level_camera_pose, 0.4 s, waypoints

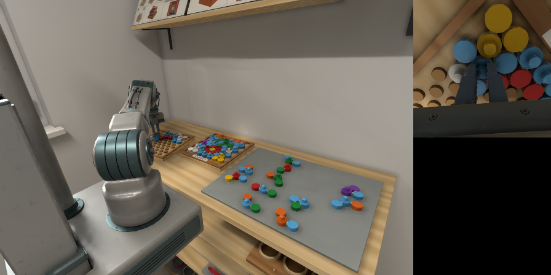R -331 479 1167, -1 100 0, 94 1 35, 12. Base. Camera 524, -4 41 91, 100 9 0
R417620542499600500594501535012 B500500500

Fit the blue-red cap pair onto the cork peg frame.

R417620542499600500594501535022
